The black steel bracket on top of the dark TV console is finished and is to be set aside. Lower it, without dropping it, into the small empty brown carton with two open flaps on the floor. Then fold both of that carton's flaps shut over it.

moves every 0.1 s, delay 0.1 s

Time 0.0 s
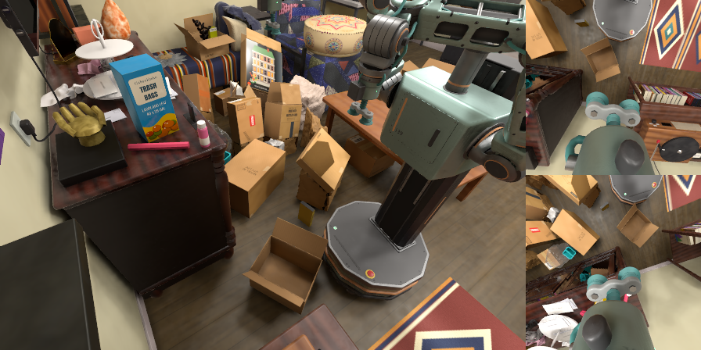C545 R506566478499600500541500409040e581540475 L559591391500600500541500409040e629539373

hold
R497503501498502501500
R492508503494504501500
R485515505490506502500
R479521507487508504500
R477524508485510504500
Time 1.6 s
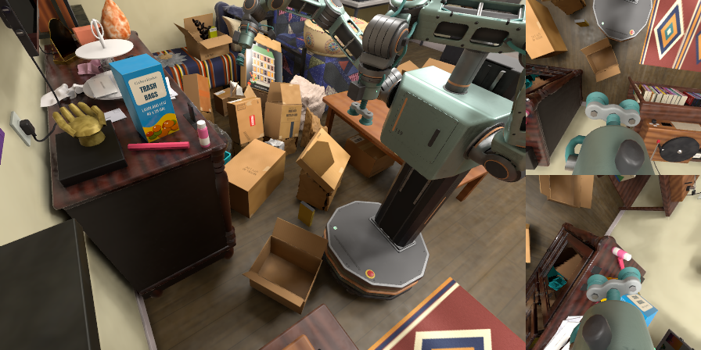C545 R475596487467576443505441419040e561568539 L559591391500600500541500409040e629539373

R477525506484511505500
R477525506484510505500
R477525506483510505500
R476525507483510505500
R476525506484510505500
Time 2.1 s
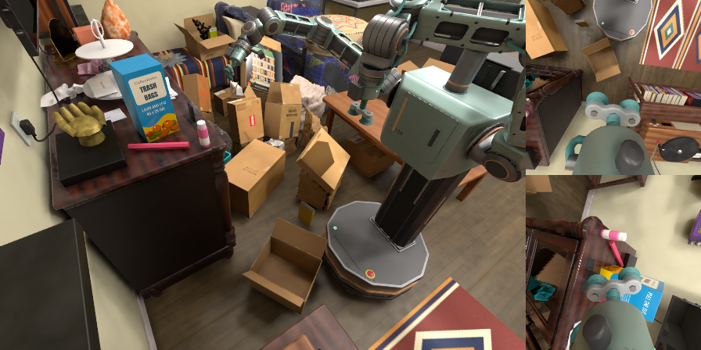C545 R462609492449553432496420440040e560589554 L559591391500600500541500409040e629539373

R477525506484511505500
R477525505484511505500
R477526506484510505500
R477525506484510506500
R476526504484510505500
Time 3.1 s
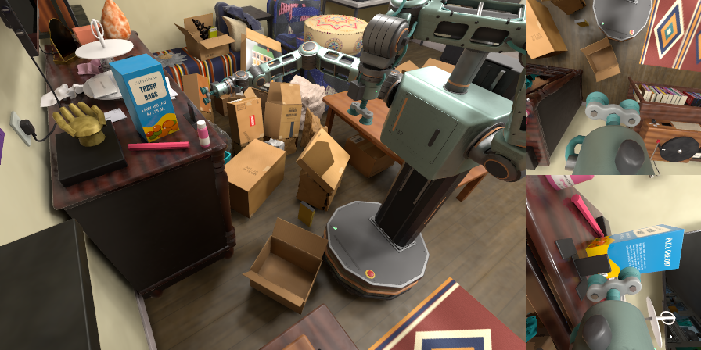C545 R433634495419505441498400494040e550613551 L559591391500600500541500409040e629539373

R487509487
hold
R500500498
hold
hold
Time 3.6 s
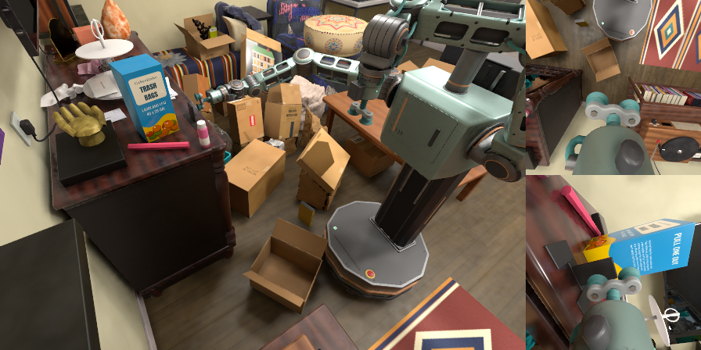C545 R429637491418500443500400500040e544618543 L559591391500600500541500409040e629539373

hold
R500500499499500500500
hold
R501500499500500500500
hold
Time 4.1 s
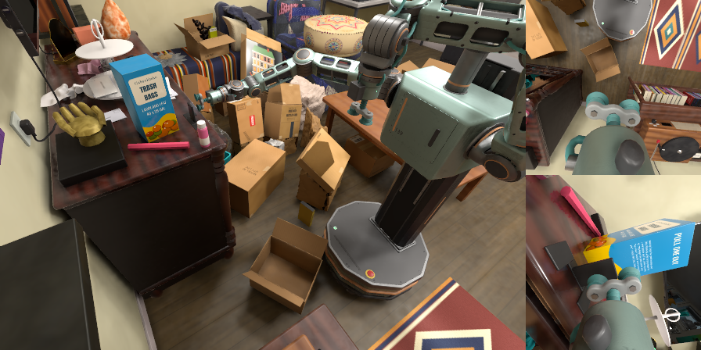C545 R429637491418500443500400500040e544618542 L559591391500600500541500409040e629539373

hold
R499499499500500500460
R493498495
R488498491
R488498490
R491499493
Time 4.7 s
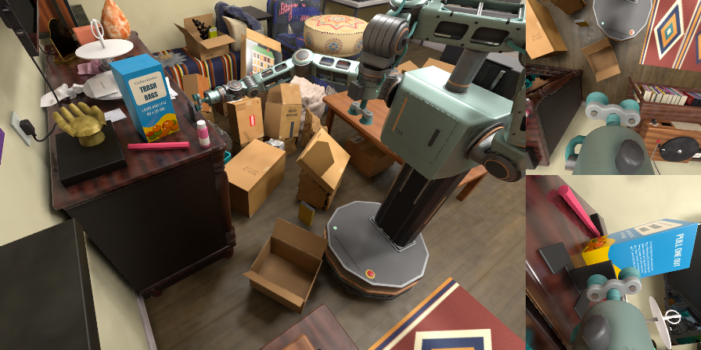C545 R426637489418500443500400500000e542618539 L559591391500600500541500409040e629539373

R494499496
R495499497
R495499496
R496499496
R498499497
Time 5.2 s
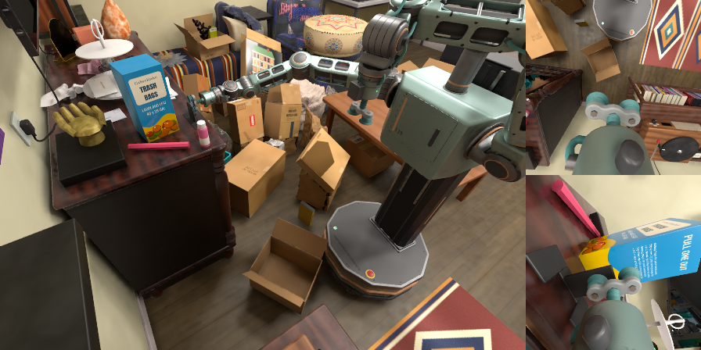C545 R422637486418502443499400499000e539619534 L559591391500600500541500409040e629539373

hold
hold
hold
R500495500
R500490500
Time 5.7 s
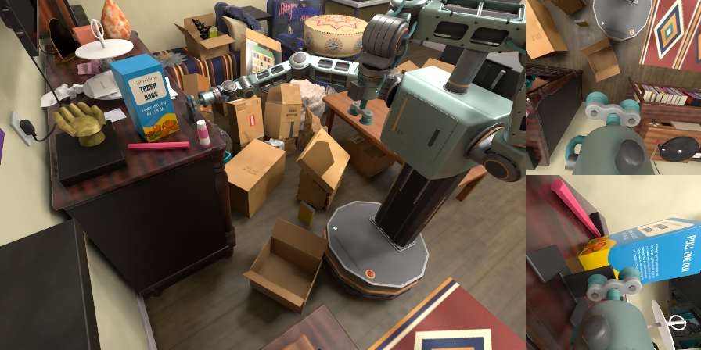C545 R421636485418502443498400499000e539618533 L559591391500600500541500409040e629539373

R501485500
R501484500498500503500
R501486499498500504500
R501489499
R501494500498500503500
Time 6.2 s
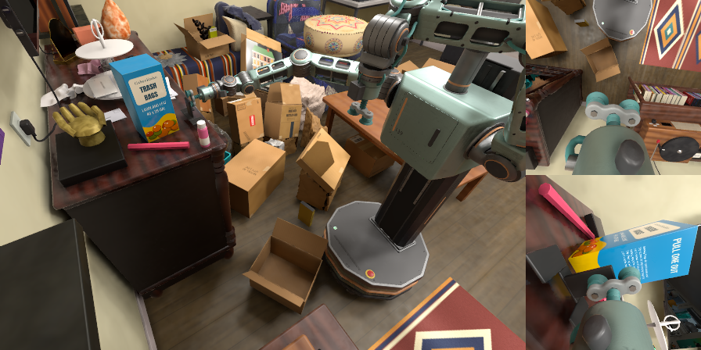C545 R422630486418501443499400499000e539615535 L559591391500600500541500409040e629539373

hold
hold
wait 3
R500498500
R500498500498500503500
hold
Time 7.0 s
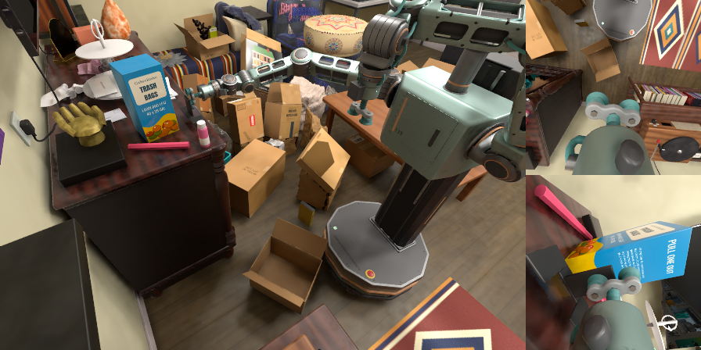C545 R422629486418500443500400500000e540615535 L559591391500600500541500409040e629539373

hold
R512499495501499500500
R525498489504498497500
R538495484507498494500e519479528
R546495480509497492500e522478528
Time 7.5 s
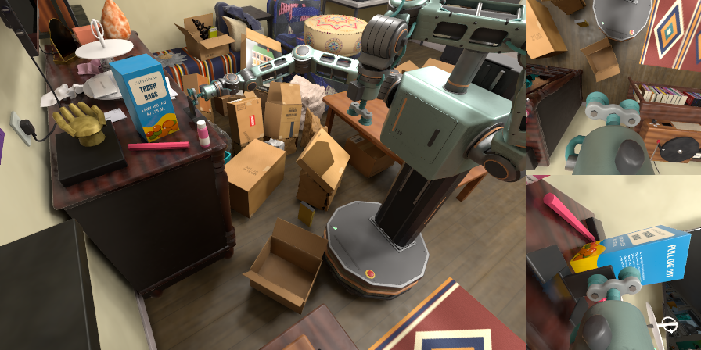C545 R426628484418505443497400496000e542611539 L559591391501600500541500409040e629539373

R551497477511495491500e521482525
R551500475511495490500e517484518
R550504474511495490500e512486511
R550507474512495490500e507489505 L500502499
R549512473512495489500e502488498 L501512497500503500500
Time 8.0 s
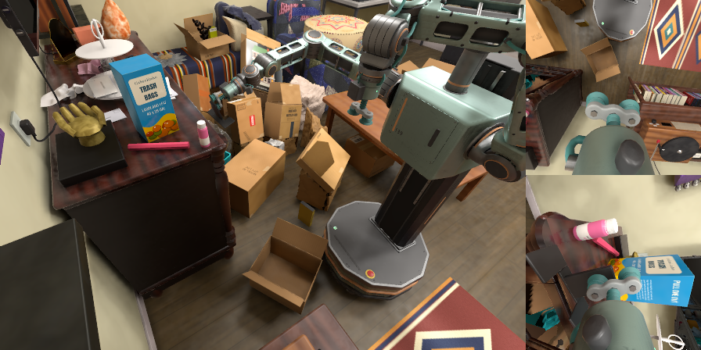C545 R453628472425532442479406475000e553601551 L559591391500600500541500409040e629539373

R547516472512496489500e498486492 L501524496500507500500e500503478
R544521470512496489500e493485486 L501538493500510500500e497507469
R542526470512495489500e490485480 L502548491501512500500
R538530471511495489500e487486475 L502553491501514500500
R536533472511496490500e485488471 L502554491500514500500
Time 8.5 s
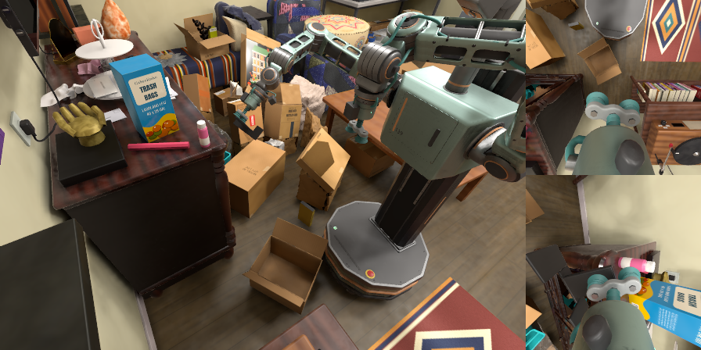C545 R477638457440561448463422451000e551592546 L560607388501600500529500404040e627543361

R534536472510496490500e483491467 L502554491500514501500
R533537472510496490500e483492463 L502554491500514501500
R533537473510496491500e483495460 L502554490500514500500
R533537473510496491500e483499458 L503554490500514500500
R532537473510496491500e484501455 L503553491500514500500
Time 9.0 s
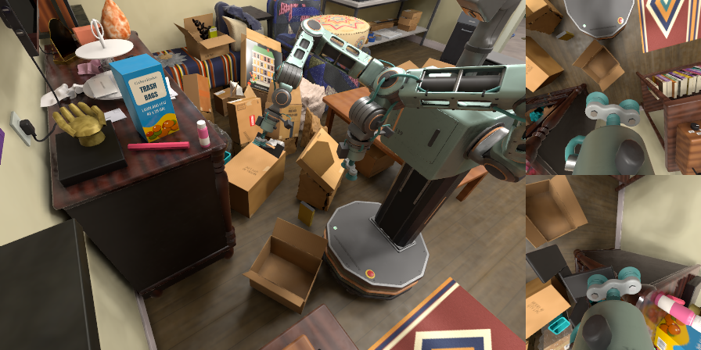C545 R495657442458582462452444432000e543586527 L561636383500600500503500400040e619553348

R532537473510496490500e485504452 L503553491500514500500
R533536473509496490500e487509450 L502554491500514500500
R533536472509496490500e490510449 L502554491500514501500
R533537473509496491500e492514447 L502554491500514501500
R532536473510496491500e494519447 L503553490500514500500
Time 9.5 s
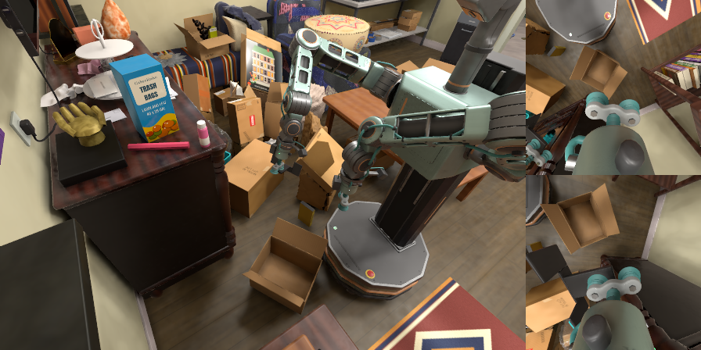C545 R513677428479595479448471419000e535588499 L562665379500600500476500403040e608566342

R531535474509496491500 L503551491500514500500
R529533476508496491500 L502547492500513500500
R523526481506497494500 L501537494500510501500
R516517487503498496500 L501525496500507501500
R508508494500499499500 L502512498
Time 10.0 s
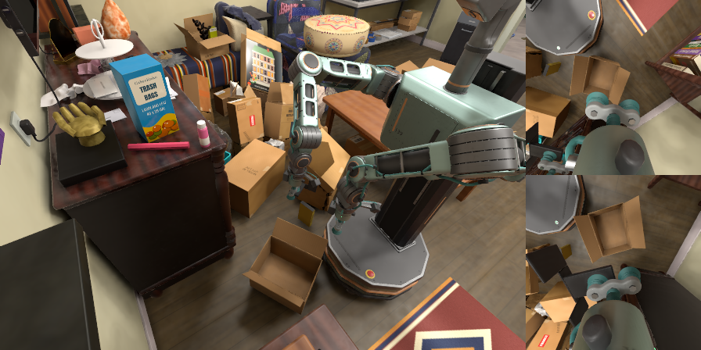C545 R528696414497600498451497413000e534598472 L563691374500600500454500411040e599581341

L501503500
R500499500498500501500
hold
hold
R499500500497500501500
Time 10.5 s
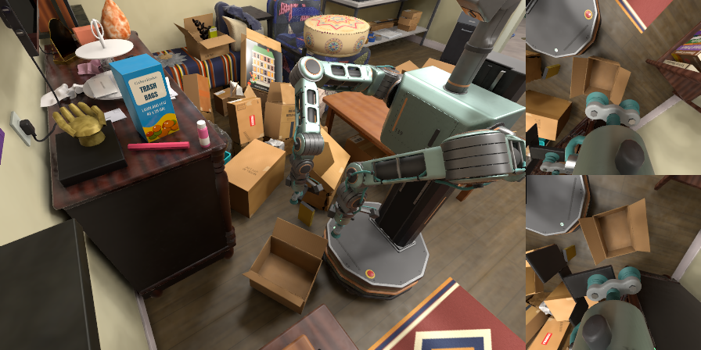C545 R530698413500600501452500413000e535599469 L563694374500600500451500413040e598583341

hold
R500501501 L500501500
R500504500e500505501 L500505500e500506499
R500510499e500511500 L500510500e500512499
R500515500e500517501 L500516500e500516500
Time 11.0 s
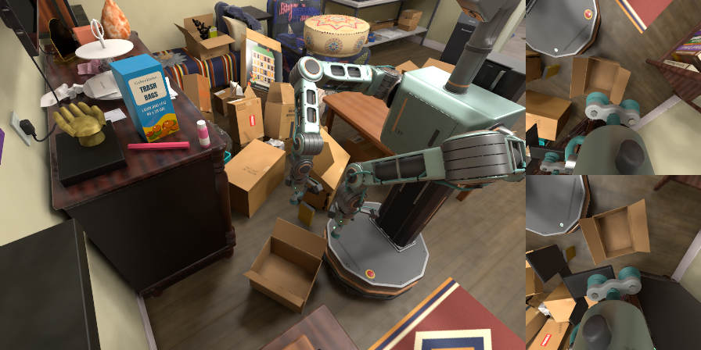C545 R530699413500600500452500413000e535600469 L563695374500600500452500413040e598584340

R499520500e499521502 L500520500e500520501
R499524500e499525501 L500524500e499524500
R500525500e499526501 L500525500e498524500
R500522500e499523502 L500523500e499522500
R500520500e499522502 L500521500e500521500
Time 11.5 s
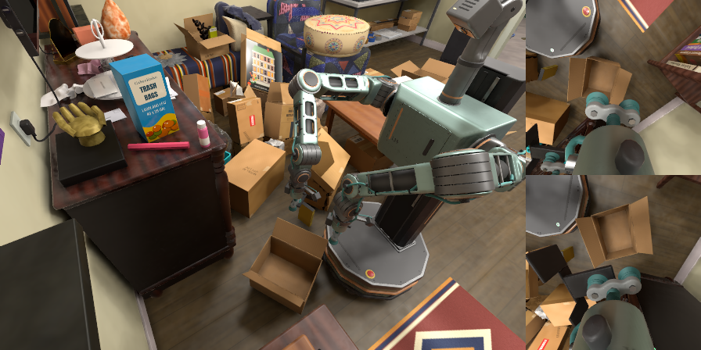C545 R530709413500600500451500413000e535611469 L563705374500600500452500413040e597595340

R500520500e499522502 L500520500e500520500
R500519500e499521502 L500519500e500519500
R500518500e499520502 L500518500e500519500
R500517500e499519502 L500518500e500518500
R500517501e499519502 L500518500e500518500
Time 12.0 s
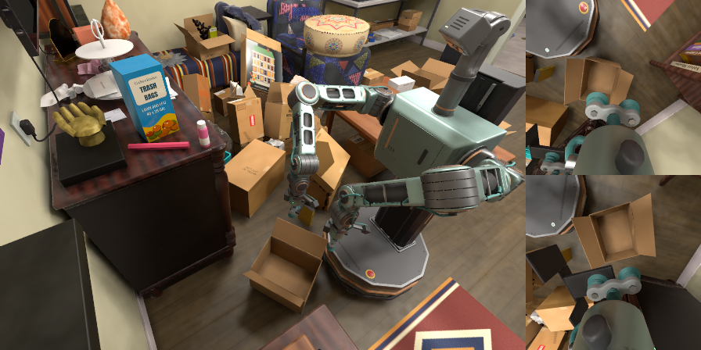C545 R530721413500600500452500413000e535622469 L563717374500600500452500413040e597606340

R500518501e499520502 L500518500e500518500
R500517500e499519502 L500516500e501517500
R499517500e500519502 L500518500e500518500
R500517500e500520502 L501518500e500519500
R500519500e499521502 L501519500e500519500
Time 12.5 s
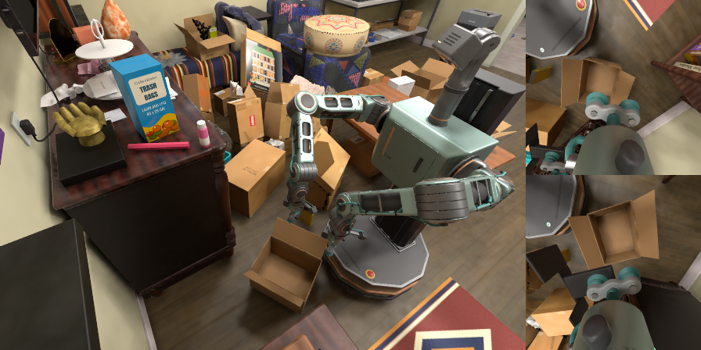C545 R530731413500600500451500413000e535631469 L563727374500600500452500413040e597615340

R500517500e499519502 L500517500e500518500
R499517500e499519502 L500517500e500518501
R500518500e500520502 L500518500e500519501
R500520500e499522502 L500521500e500521501
R500520500e499522502 L500521500e500521500
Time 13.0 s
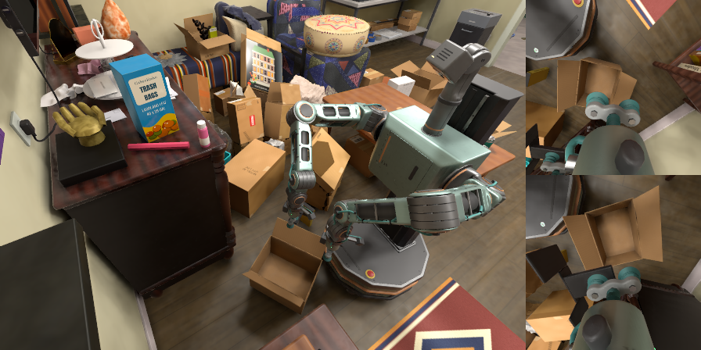C545 R530741413500600500451500413000e535642469 L563737374500600500452500413040e597625340

R499517500e499520502 L500518500e501519500
R500513500e500517503 L500513500e503516500
R500507500e500511503 L500507500e502510500
Re499505502
hold
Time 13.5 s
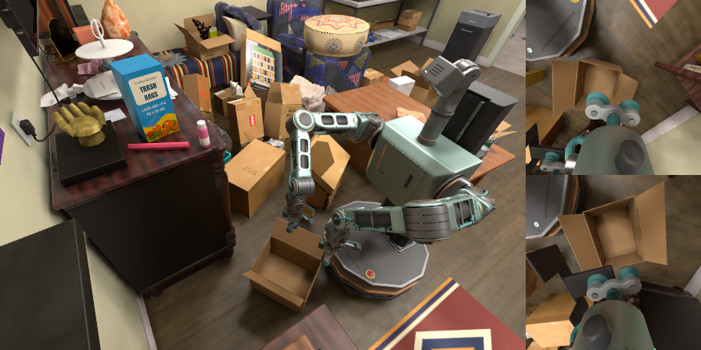C545 R530749413500600500452500413000e535650469 L563745373500600500452500413040e598634340

hold
hold
hold
R500501500 L501501501
R500504500e499506502 L500505501e499505500
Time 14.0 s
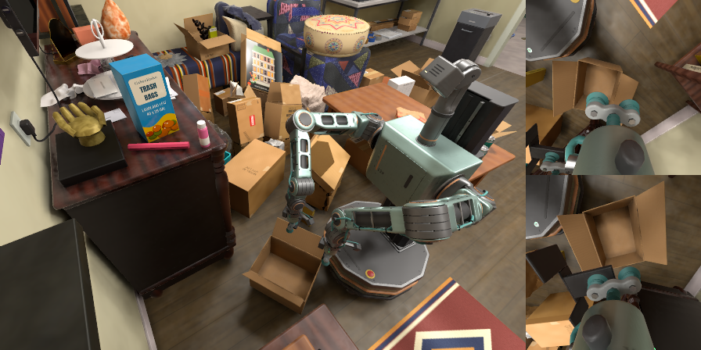C545 R530749413500600500451500413000e535650469 L563745373500600500452500413040e598634340

R500509500e499511501 L500510500e500510500
R500514500e500516502 L500515500e500515500
R499519500e499520502 L500519500e500519500
R499524500e499524501 L500524500e498523501
R500525500e499525501 L500525500e498524501
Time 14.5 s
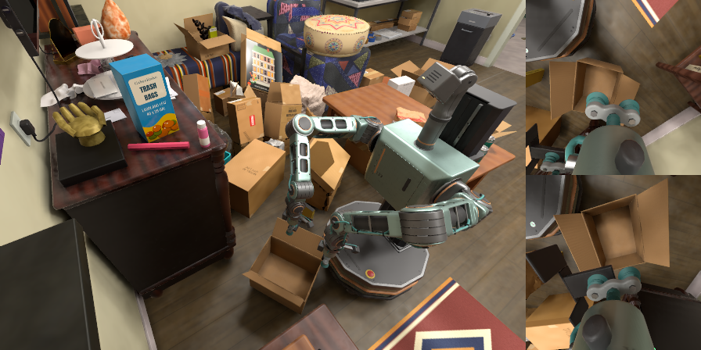C545 R530755413500600500452500413000e535656469 L563751374500600500452500413040e598640340

R500523500e499524501 L500524500e499523500
R500519500e499521502 L500520500e500520500
R500519500e499521502 L500519500e500520500
R500519500e499521502 L500519500e500519500
R500518500e499520502 L500519500e500519500
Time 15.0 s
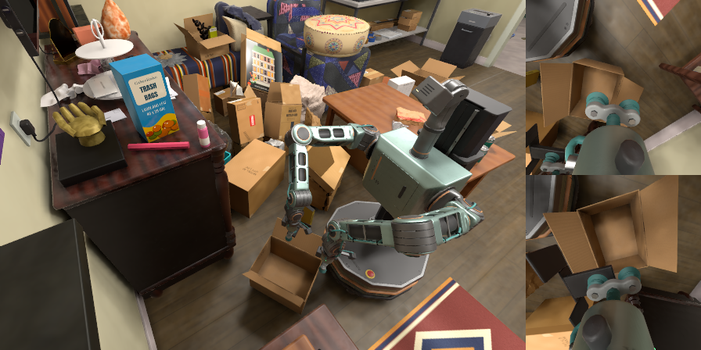C545 R530767413500600500452500413000e535668469 L563764374500600500452500413040e597652340

R499517500e499519502 L500518500e500518500
R500518501e499520502 L500518500e500518500
R500518501e499520502 L500518500e500518500
R500518500e499520502 L500518500e500518500
R500517500e500519501 L500518500e500518500
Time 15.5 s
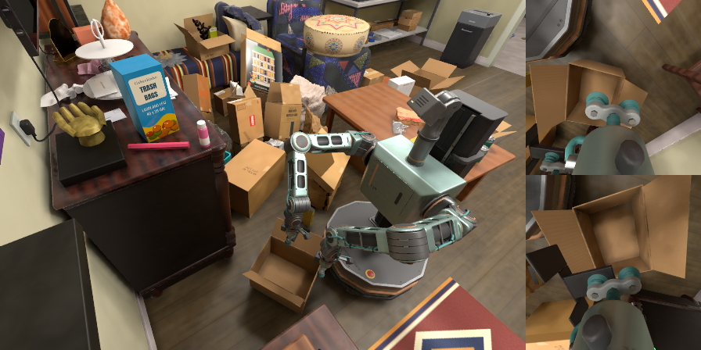C545 R530777413500600500452500413000e535678469 L563774374500600500452500413040e597662341

R500518500e500519502 L500518500e501518500
R500520500e499522502 L500520500e501520500
R499520500e499523502 L500520500e500521500
R499518500e499521502 L500519500e500520500
R500518500e499520502 L500518500e500519500
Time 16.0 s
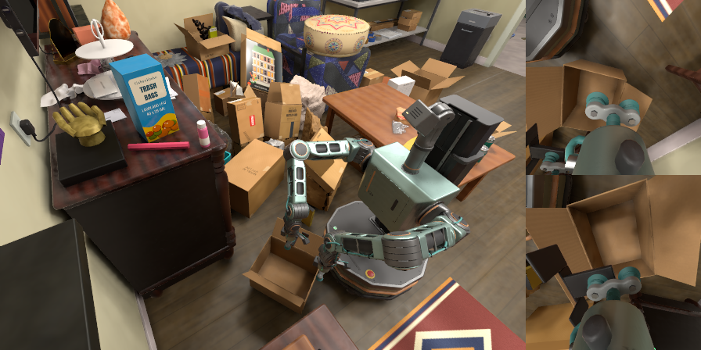C545 R530788413500600500452500413000e535689469 L563784374500600500452500413040e597672341

R500519500e499520501 L501519500e500519500
R500518500e499520502 L500519500e500519500
R500517500e499520502 L500518500e501518500
R500514500e500518503 L500514500e502516500
R499509500e500513503 L500509500e502511500
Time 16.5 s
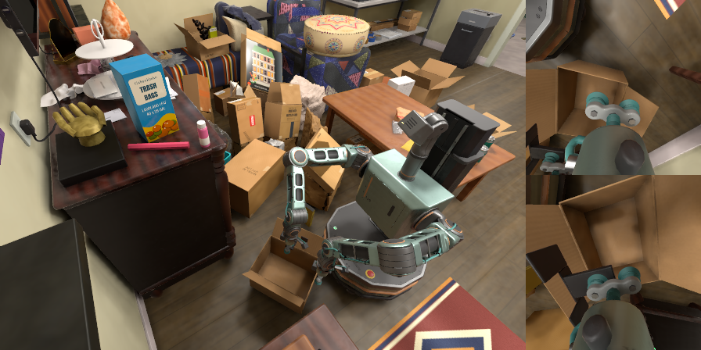C545 R530798413500600500452500413000e535699469 L563794374500600500452500413040e597683340

Re500506503 Le501505500
R500500500
hold
hold
hold
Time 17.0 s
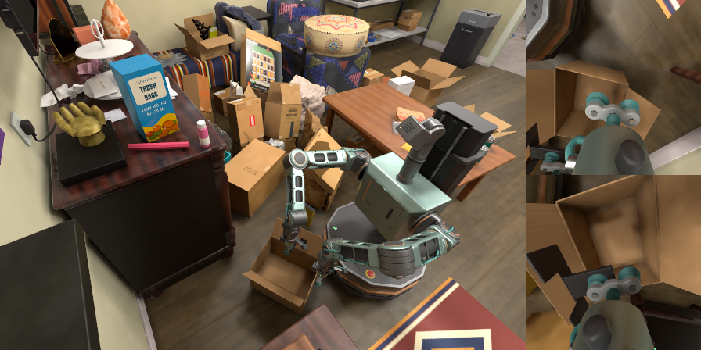C545 R530800413500600500451500413000e535702469 L563796374500600500452500413040e598685340

R500513500498500501500
R501527501
R501541501499500501500
R501550501499500500500
R501555501
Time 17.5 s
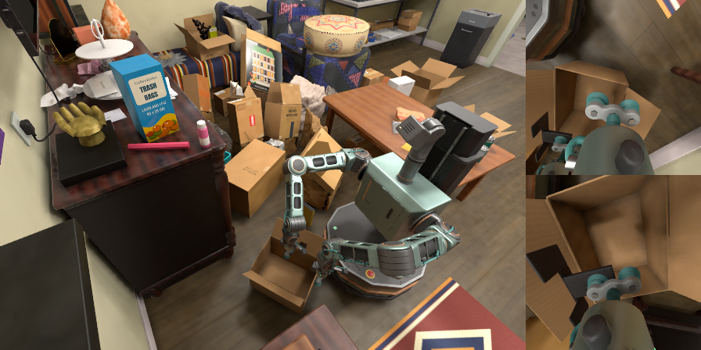C545 R530813413501600502452502413000e534709467 L563796374500600500452500413040e598685340

R502556501499500501500
R502556500e506546487
R501557500499500501500e508547488 Le500501500
R502557501e510546488
R502557502498500501500e513547489
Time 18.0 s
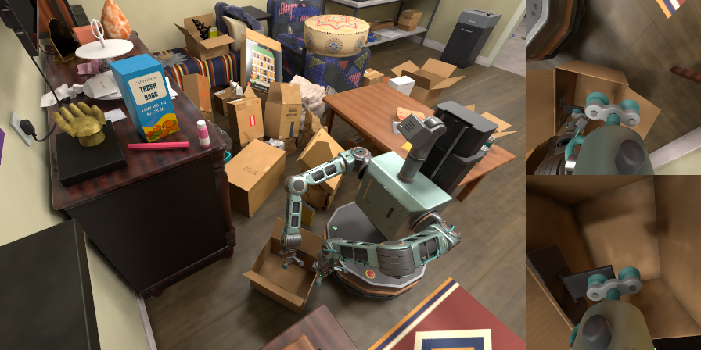C545 R531844413503600504451505413000e537731459 L563797374500600500452500413040e597685340

R501554501498500501500e517546488
R501557501499500501500e521551487
R501554501e525551488
R501548501e530548488
R501536501498499502500e527538491
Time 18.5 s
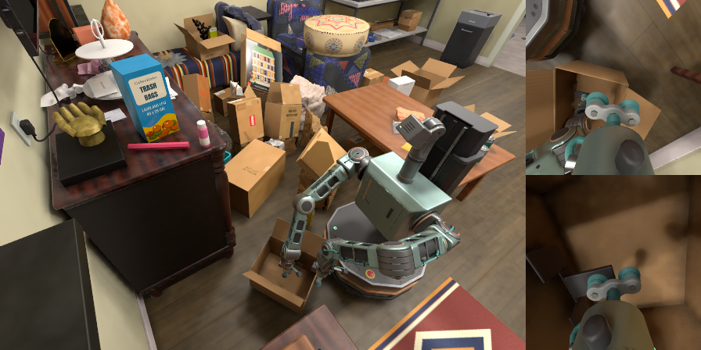C545 R532873414504600506451507413000e549757451 L563796374500600500452500413040e598685340

R500525500e520530493
R499517500e514522496
R499512500e511517497
R499511499e510515497
R499510499e510514496
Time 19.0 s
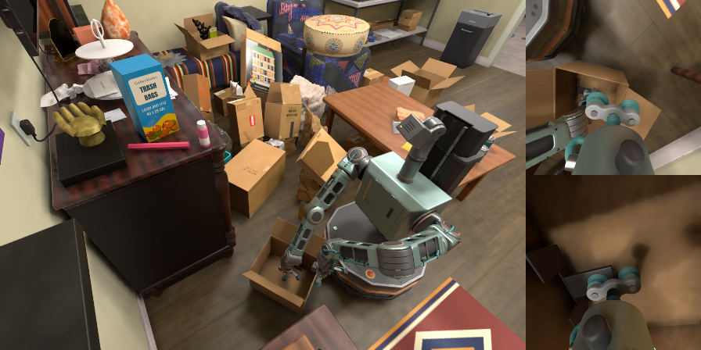C545 R532884414504600506452507413000e563772447 L563797374500600500452500413040e597685340

R499507499e505509498
Re499503500
Re496500501
Re495501502
Re495500502
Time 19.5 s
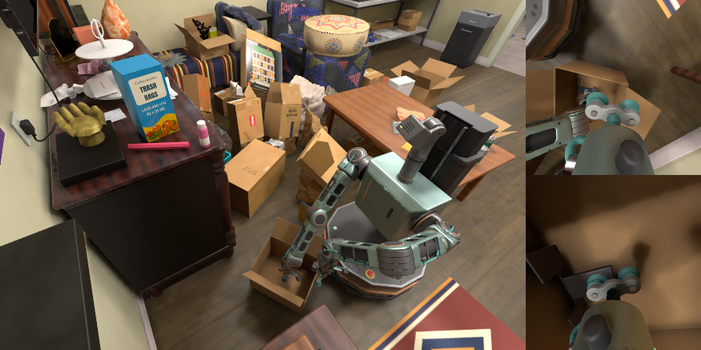C545 R532885414504600507452508413000e567776445 L563797374500600500452500413040e598685340

Re494499502
Re495500503
Re496500501
R498505499499500500530e494499502
Re494499502
hold
